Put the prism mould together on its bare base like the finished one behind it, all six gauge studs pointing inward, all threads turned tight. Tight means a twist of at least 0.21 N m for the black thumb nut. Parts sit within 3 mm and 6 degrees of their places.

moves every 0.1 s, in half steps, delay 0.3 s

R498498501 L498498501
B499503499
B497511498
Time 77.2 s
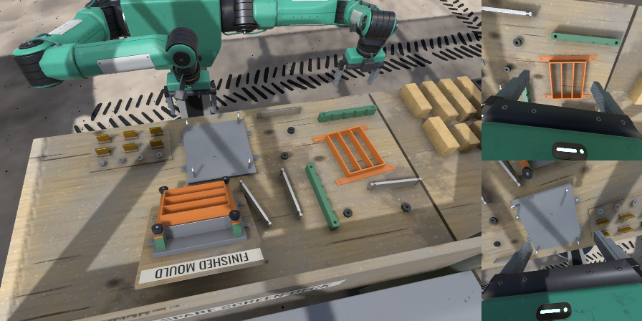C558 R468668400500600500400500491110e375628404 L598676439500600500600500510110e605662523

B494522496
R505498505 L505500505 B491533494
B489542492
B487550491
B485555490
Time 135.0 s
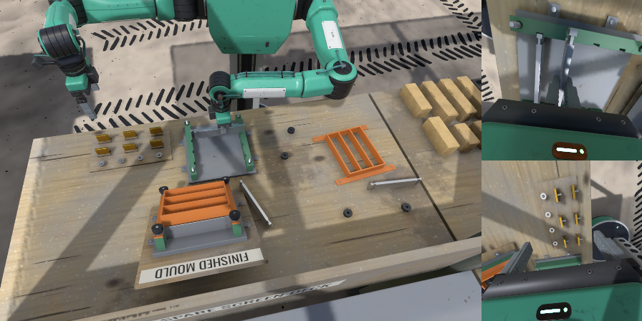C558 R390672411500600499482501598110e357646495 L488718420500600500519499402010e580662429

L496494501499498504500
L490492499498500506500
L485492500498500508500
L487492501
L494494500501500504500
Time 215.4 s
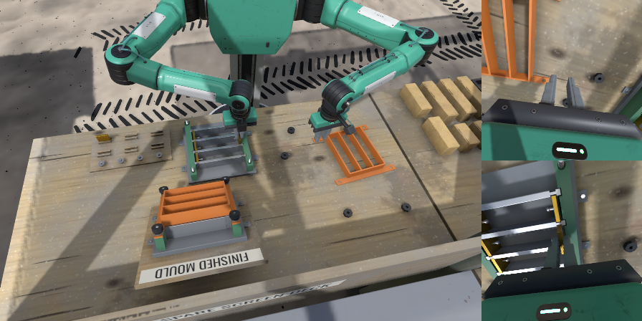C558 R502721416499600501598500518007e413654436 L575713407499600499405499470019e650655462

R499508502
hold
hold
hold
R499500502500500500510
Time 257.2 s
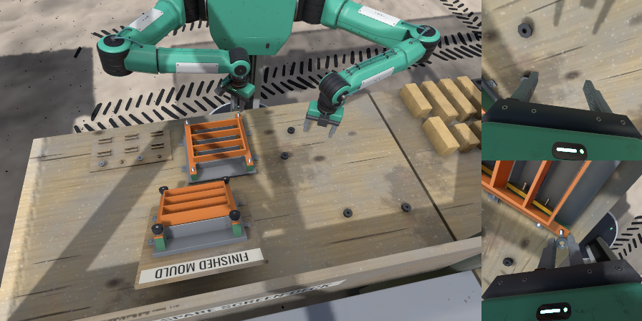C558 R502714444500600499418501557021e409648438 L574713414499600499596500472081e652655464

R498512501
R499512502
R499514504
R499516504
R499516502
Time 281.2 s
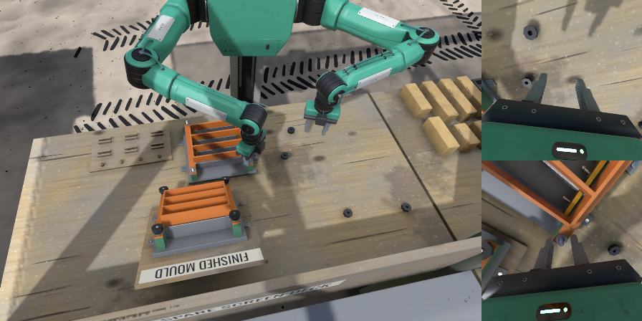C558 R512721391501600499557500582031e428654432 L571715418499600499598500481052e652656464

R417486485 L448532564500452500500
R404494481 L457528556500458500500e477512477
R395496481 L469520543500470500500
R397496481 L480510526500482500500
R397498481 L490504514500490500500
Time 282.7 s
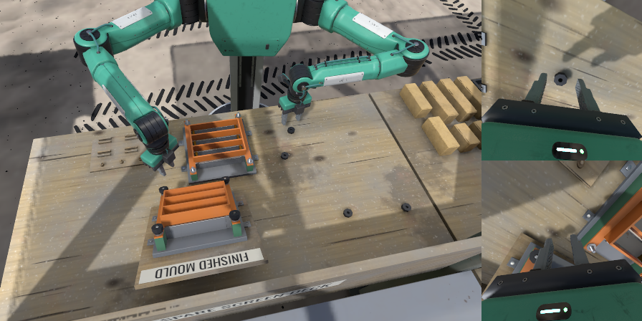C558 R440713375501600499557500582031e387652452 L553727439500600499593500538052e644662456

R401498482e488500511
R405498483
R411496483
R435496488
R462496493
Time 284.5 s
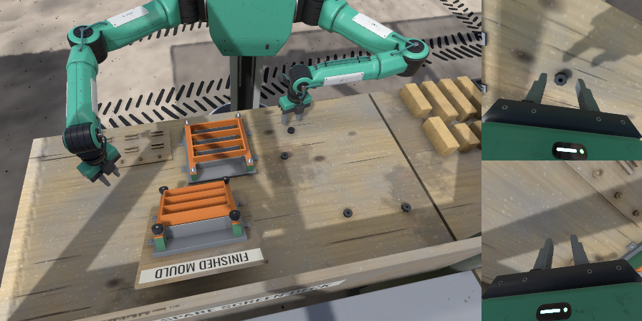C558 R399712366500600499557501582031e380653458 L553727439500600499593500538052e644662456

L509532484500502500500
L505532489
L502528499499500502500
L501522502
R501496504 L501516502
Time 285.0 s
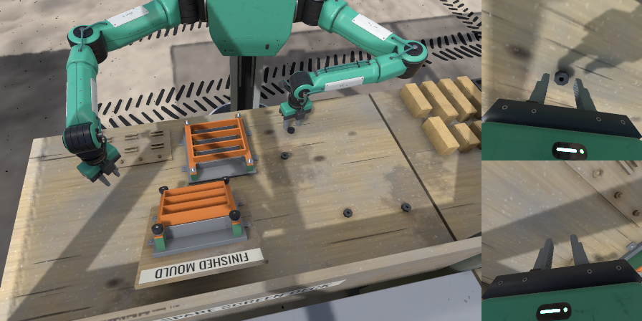C558 R399712366500600499557501582031e380653458 L555732436500600499593500537044e644665456

hold
hold
L500498500500500500460
L502498501500500500460
L501498502500500500460
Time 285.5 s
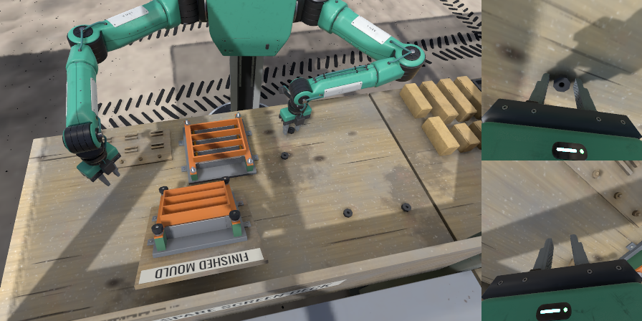C558 R399712366500600499557501582031e380653458 L555738435500600499593501537044e644668457

L501498502500500500490
L501500502500500500490
L501500502500500500490
hold
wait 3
L500492500
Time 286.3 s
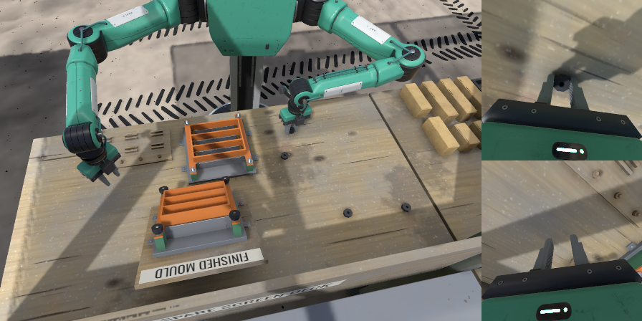C558 R399712366501600499557501582031e380653458 L555738435500600500593500537027e644668457

L499484502
L497474503
L491464504500498500500
L467460507500494500500e472478473
Re506500493 L443460511500492500500
L423460513500490500500
L410460516500488500500
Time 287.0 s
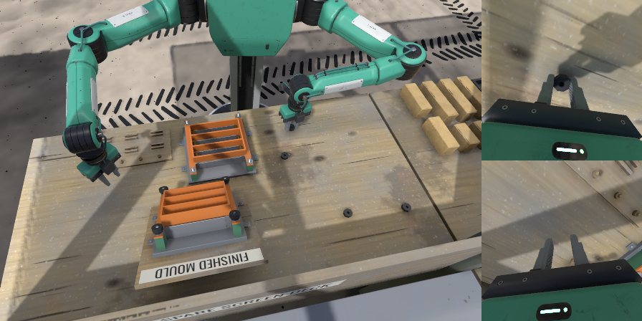C558 R399712366500600499557501582031e380653458 L554732435500600500593500538027e644666456

L405464519500486500500
L403462518499486502500
L406462517499486502500
L410462518500486500500
L410462518498486499500
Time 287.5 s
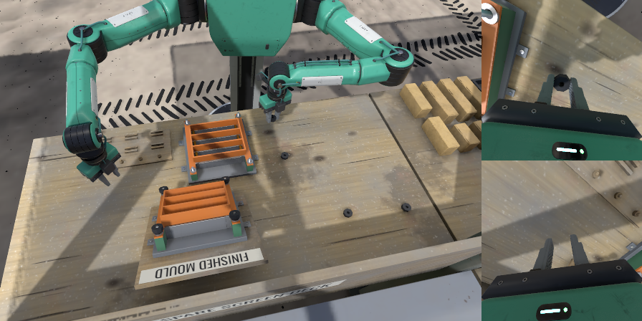C558 R399712366500600499557501582031e380653458 L532722439500600500588500548027e624660441

L418466516499488502500e415480478
L440474512499492502500e439480487
L467484507499494502500
L486492504
R504496501
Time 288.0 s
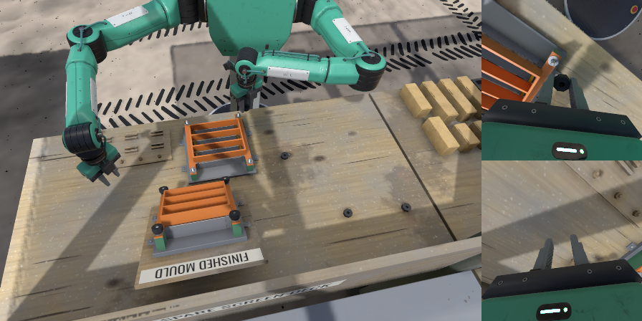C558 R399712366501600499557501582031e380653458 L506712443500600500581500559027e598655432

hold
hold
L501502502
L502506501
L502512501
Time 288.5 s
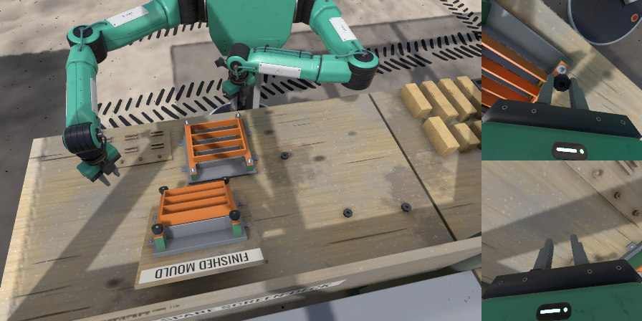C558 R399712366500600499557501582031e380653458 L501710443499600500579501561027e593653431

L504518501
L504520501
L501518502
L501516502500492500500
L502514501498482499500
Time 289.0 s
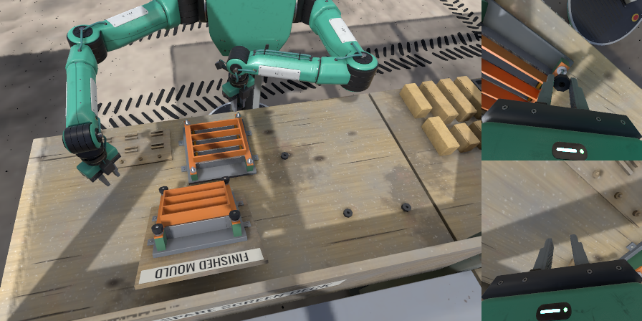C558 R399712366501600499557501582031e380653458 L501713443499600500579501561027e593655431

L502512501498474499500
L501512502500466500500
L501514502500462500500
L501514502499464502500
L501512502499468502500
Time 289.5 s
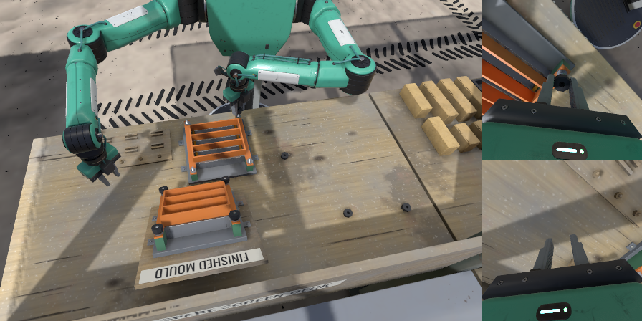C558 R399712366501600499557501582031e380653458 L501718443500600499571501570027e593658430

L504512501500474500500
L502506501500486500500
hold
L502504501500498500500
hold
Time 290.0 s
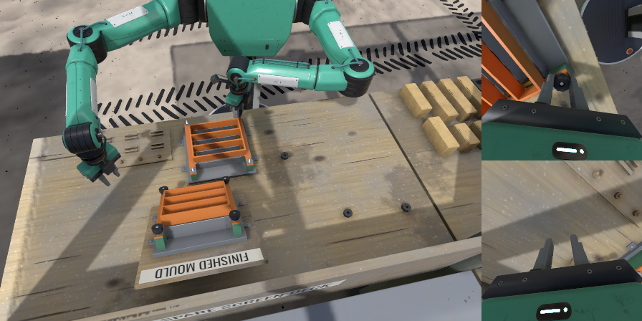C558 R399712366501600499557501582031e380653458 L502721443499600500546501589027e593661430

hold
L502504501500546500500e498494499
L502504501500592500500
L502504501500606500500
L501504502500610500500
L504504501500612500500
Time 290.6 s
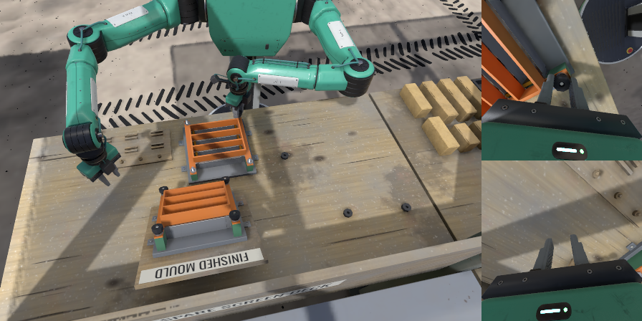C558 R399712366501600499557501582031e380653458 L502721443499600500556501583027e593660430

L504504501500610500500e498496501
L504504501499610498500
L504504501499612498500
L504504501500612500500
L504504501501612498500e498500499
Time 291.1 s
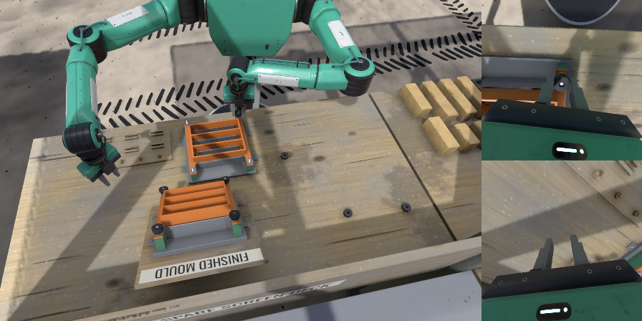C558 R399712366501600499557501582031e380653458 L501721443499600500600501495027e593659430

L504504501499610498500
L504504501498610499500
L504504501499610498500e498496499
L504504501499610498500
L504504499498610499500
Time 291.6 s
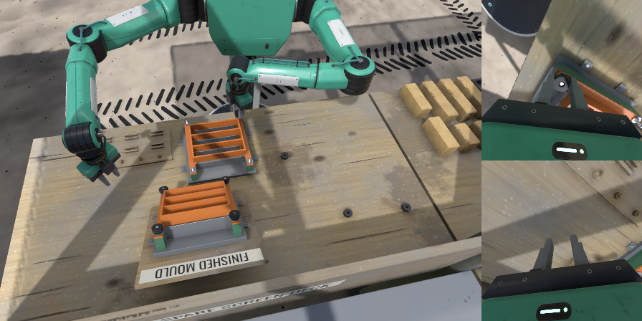C558 R399712366501600499557501582031e380653458 L501721443499600500546500411027e593659430

L504504499498610499500e496498501
L504504499499610498500
L502504499498610499500
L502504499498612499500e498498499
L502504499498610499500
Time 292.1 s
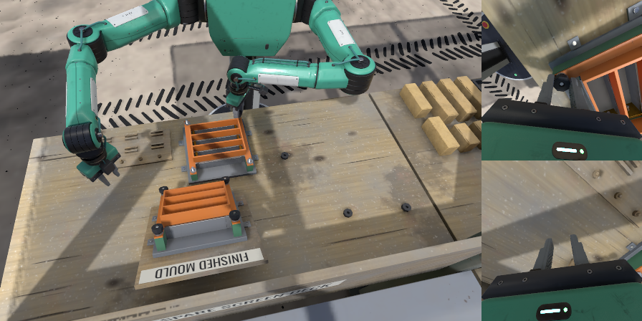C558 R399712366501600499557501582031e380653458 L501721443499600500446499416027e593658430

L502504499498610499500
L502504499498612499500
L502504499498610499500e498496499
L502504499498610499500
L502504501498610499500
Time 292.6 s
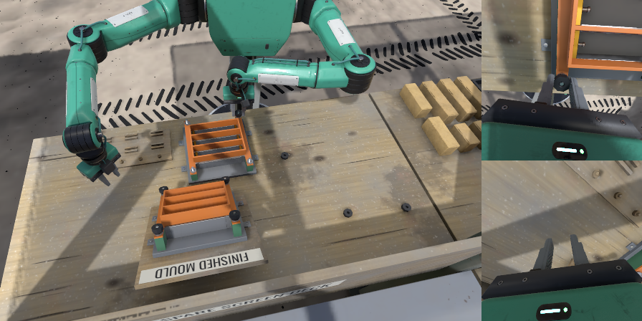C558 R399712366501600499557501582031e380653458 L501721443499600500400499504027e593657430

L502504501498610499500
L502504501498610499500
L502504501498604499500e500496500
L502504501498564499500
hold
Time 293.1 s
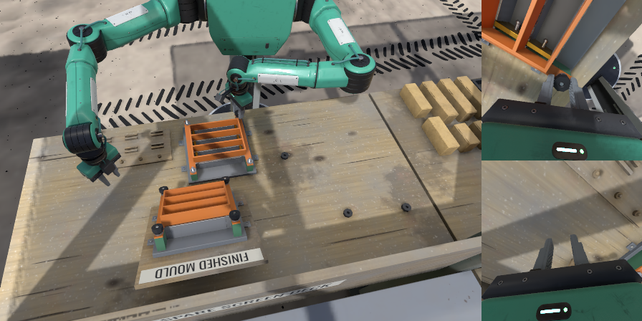C558 R399712366501600499557501582031e380653458 L501721443499600500452500588027e593657430

hold
hold
L502504501500502500510
hold
hold
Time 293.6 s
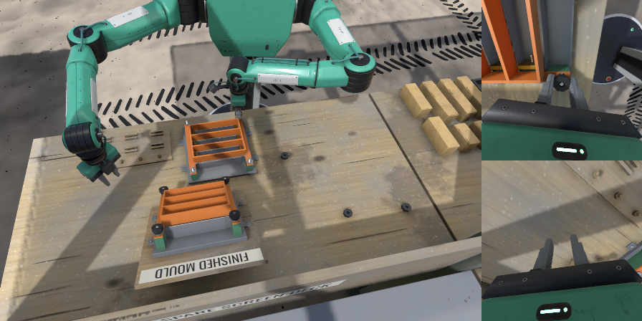C558 R399712366501600499557501582031e380653458 L501721443500600500499500600027e593656430

hold
L501498502498494499500
L501498502498456499500
L502498501499414502500
L502498501499398502500
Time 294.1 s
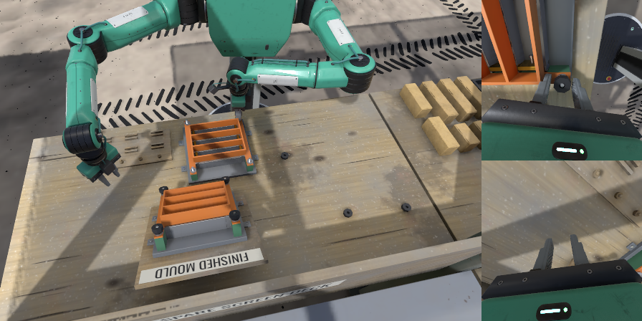C558 R399712366501600499557501582031e380653458 L501722443500600500500500600037e593656430

L504500501500396500500e500498500
L501500502500394500500
L501498502500394500500
L501498502500396500500
L502498501498394499500
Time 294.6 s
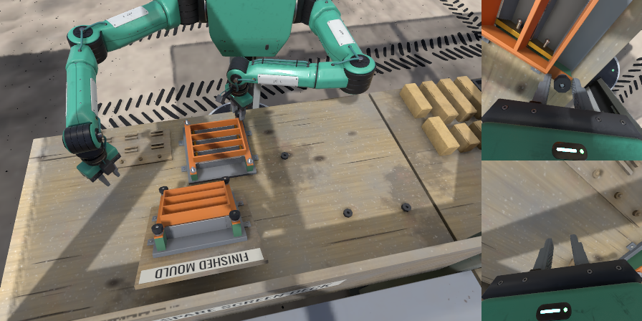C558 R399712366501600499557501582031e380653458 L502722443500600500433500574037e593657430

L504498501498396499500
L503500503499396502500e502500501
L501500502499396502500
L501498502500396500500
L501498502500394500500
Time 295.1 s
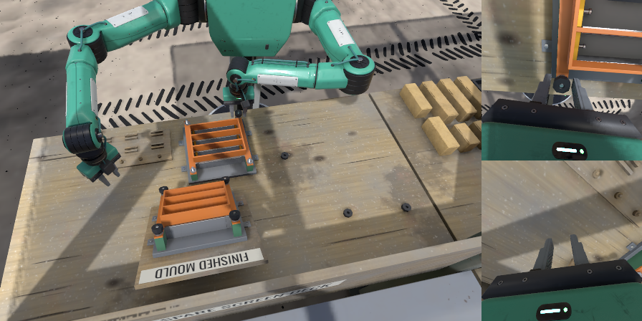C558 R399712366501600499557501582031e380653458 L502722443500600499402500482037e593658430

L501498502500394500500e500500500
L503500503500394500500
L503498503500396500500
L501498502499394502500
L501498502498396501500e500502500
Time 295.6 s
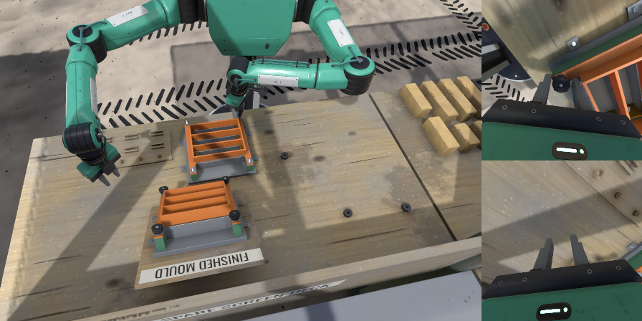C558 R399712366501600499557501582031e380653458 L502722443500600500464500407037e593658430

L501498502500396500500
L501498502500396500500
L501500502500396500500e498506499
L501500502500400500500
L501498502499416502500
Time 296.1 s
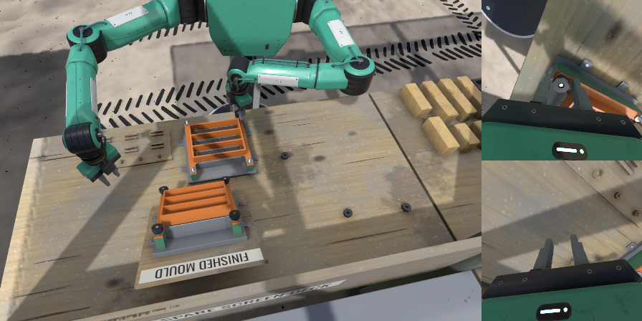C558 R399712366501600499557501582031e380653458 L502722443499600499559500420037e593659430

L501498502499438502500e502502499
L502498501500462500500
L502498501500480500500
L501498502500492500500
hold
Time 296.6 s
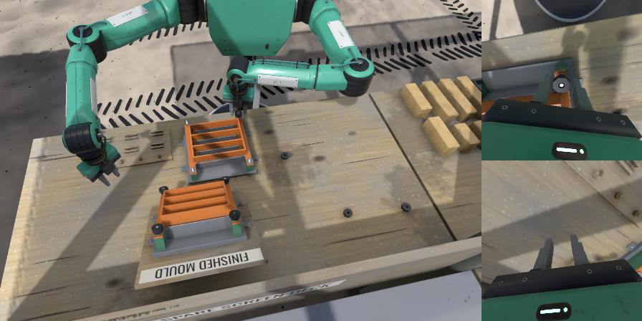C558 R399712366501600499557501582031e380653458 L502722443499600499600501491037e593660430

hold
L501500502500500500463
hold
hold
hold
L504498501499508502500
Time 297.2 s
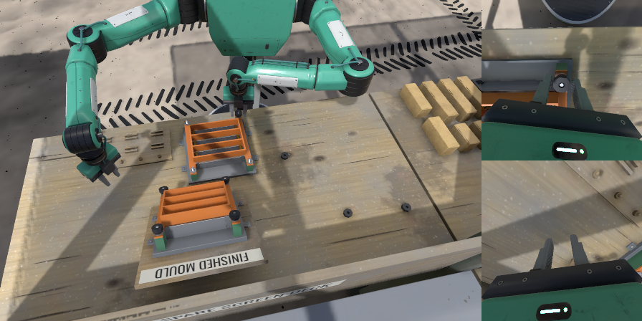C558 R399712366501600499557501582031e380653458 L501722443500600500600500500037e593660430

L504498501500544500500
L504498501500582500500
L504498501500598500500e502494501
L504498501500602500500
L504498501500604500500
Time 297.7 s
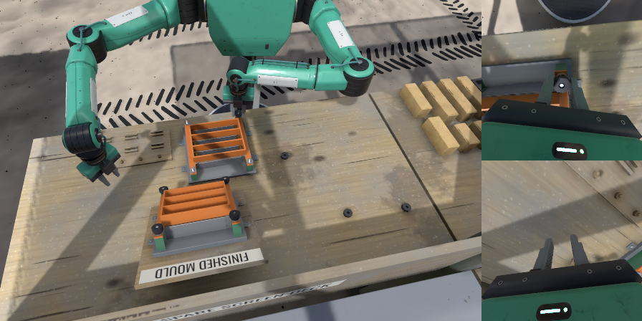C558 R399712366501600499557501582031e380653458 L501722443500600500599500485027e593660430

L504498501500602500500
L504498501500600500500e500494500
L504498501500604500500
L504498501500604500500
L504498501501602498500
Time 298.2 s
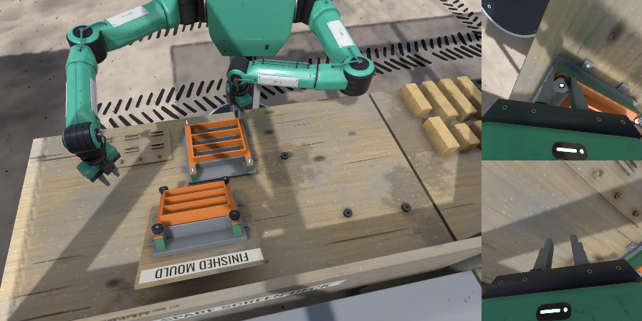C558 R399712366501600499557501582031e380653458 L501722443499600500544500410027e593659430

L504498499501602498500e498494499
L504498499500602500500
L504498499498600499500
L502498499499602498500
L502498499499602498500
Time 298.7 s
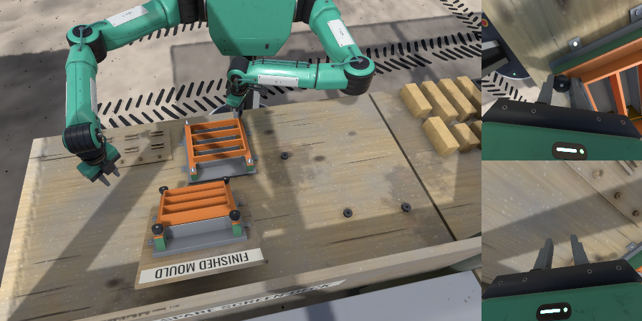C558 R399712366501600499557501582031e380653458 L501722443499600500449499414027e593658430

Re505504495 L502498499498602499500e498494499
L502498499498602499500
L502498499498602499500
L502498501498602499500
L502498501498602499500e494494500
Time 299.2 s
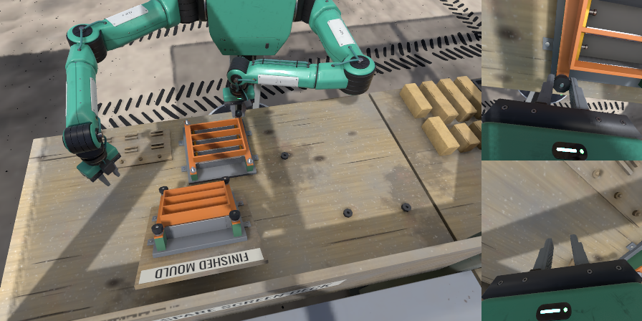C558 R399712366501600499557501582031e380653458 L501722443499600500400499494027e593658430

L502498501498602499500
L502498501498602499500
L502498501498602499500
L502498501498596499500e498494499
L502498501498558499500
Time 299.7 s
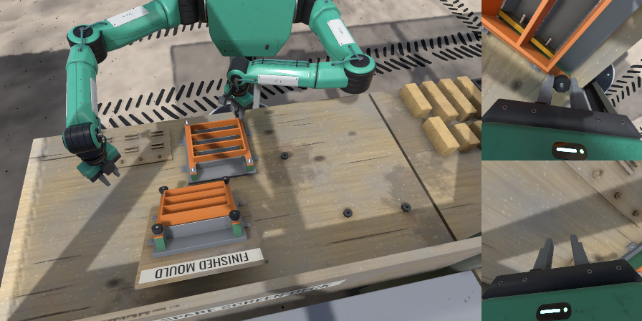C558 R399712366501600499557501582031e380653458 L501722443499600500440500580027e593657430

L502498501498520499500
hold
hold
L502498501498500499510
hold
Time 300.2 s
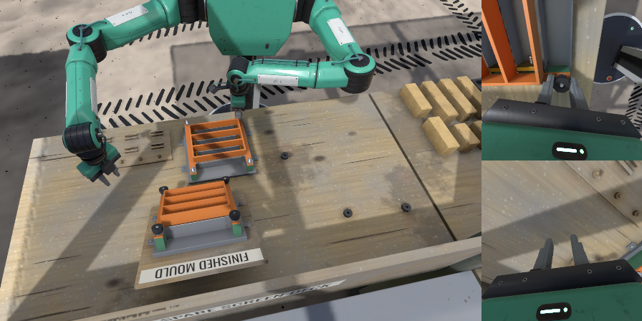C558 R399712366501600499557501582031e380652458 L501723443499600500501500600027e593657430

hold
hold
L501498502500492500500
L501498502500454500500
L501498502500414500500
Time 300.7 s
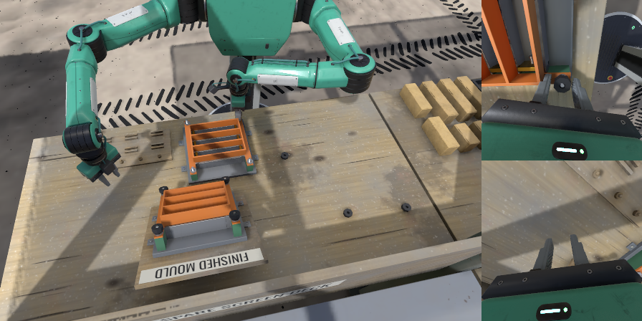C558 R399712366501600499557501582031e380652458 L501722443500600500502500600037e592656430

L502498501499398502500e502502501
L504498501498396501500
L503498503500394500500
L501500502500396500500
L502500501500394500500e500500500
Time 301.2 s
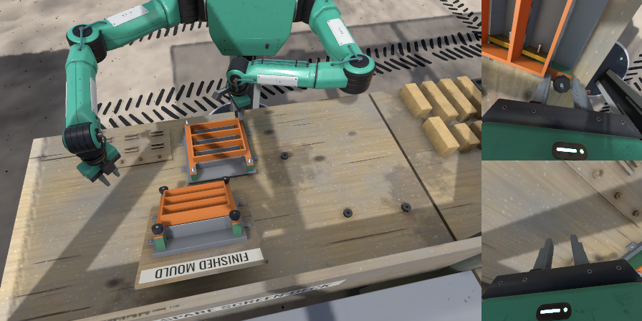C558 R399712366501600499557501582031e380652458 L501722443499600500450500587037e593657430

L501498502499396502500
L501496502500394500500
L504498501500396500500
L504500501498394499500
L501498502500396500500e498498499
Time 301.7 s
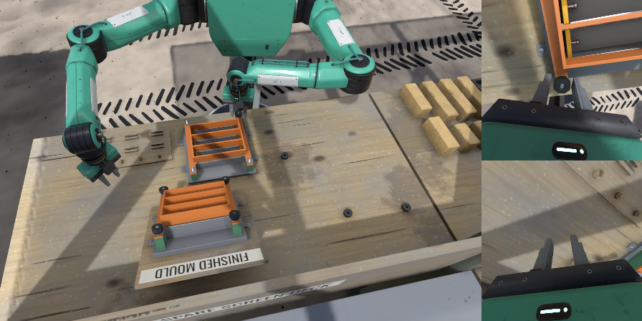C558 R399712366501600499557501582031e380653458 L501723443499600500400499503037e593657430

L501498504499396502500
L501498502500394500500
L503500503500396500500
L501498502500394500500e500502500
L501498502500394500500
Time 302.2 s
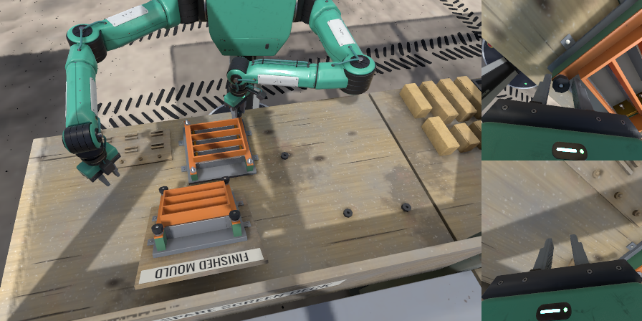C558 R399712366501600499557501582031e380652458 L502722443499600499444499417037e593658430

L501498502500394500500
L501498502499394502500
L501500502498396501500e500502500
L501500502500396500500
L501498502500400500500
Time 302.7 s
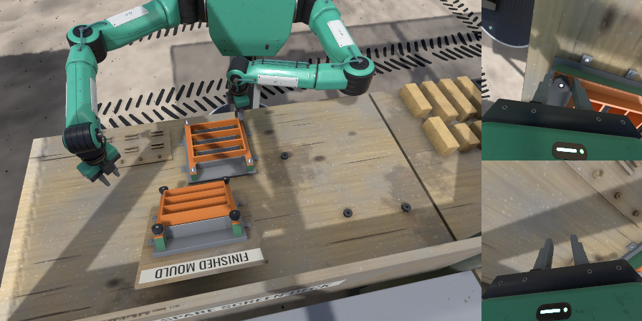C558 R399712366501600499557501582031e380653458 L502722443500600500541500409037e593659430

L502498501500418500500
L501498502500440500500
L503498503499462502500e502498501
L501498502499480502500
L501498502500492500500
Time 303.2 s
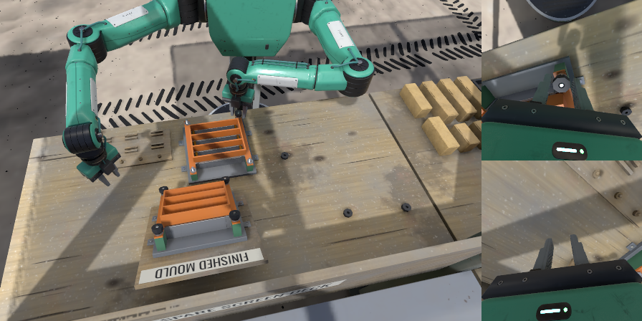C558 R399712366501600499557501582031e380653458 L502722443500600500598500479037e593660430

hold
hold
L502498501500500500463
hold
hold
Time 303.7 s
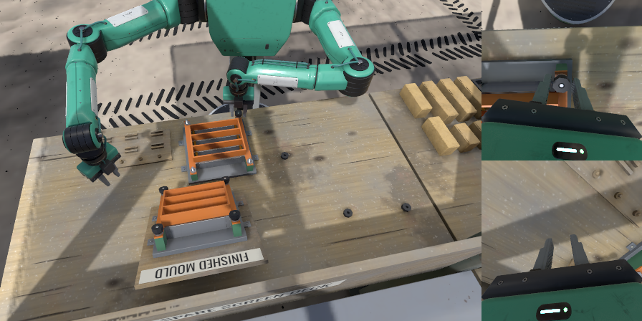C558 R399712366501600499557501582031e380653458 L502722443500600500600500499037e593660430

hold
L503498503500508500500
L503498503500544500500
L504498501500582500500
L504498501500598500500
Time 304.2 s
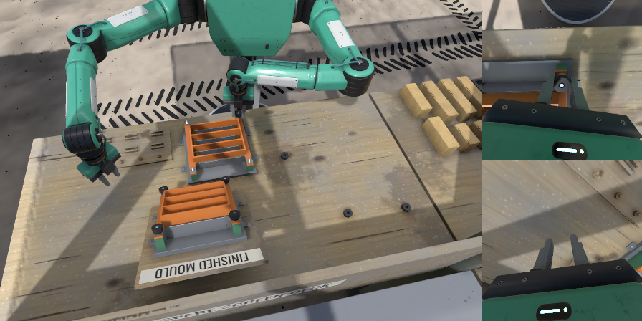C558 R399712366501600499557501582031e380653458 L501722443500600500600500499027e593660430

L504498501500602500500e502496501
L504498501500602500500
L504498501500602500500
L504498501500600500500e500496500
L504498501500602500500
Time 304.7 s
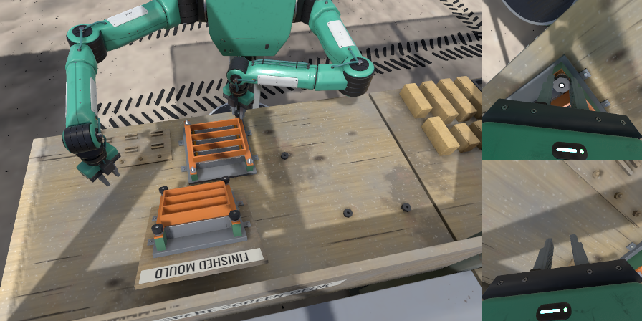C558 R399712366501600499557501582031e380653458 L501722443499600500574500433027e593659430

L504498501500602500500
L504498501501602498500
Re505504495 L504498499501600498500e498494499
L504498499500602500500
L504498499501604498500
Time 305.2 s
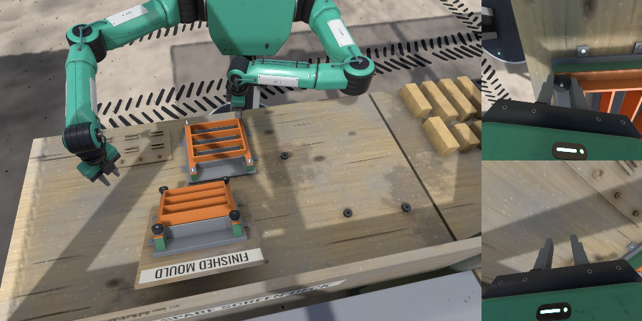C558 R399712366501600499557501582031e380652458 L501722443499600499486499401027e593659430

L504498499501602498500e498494499
L502498499499602498500
L502498499499602498500
L502498499501602498500
L502498499499600498500e498494499
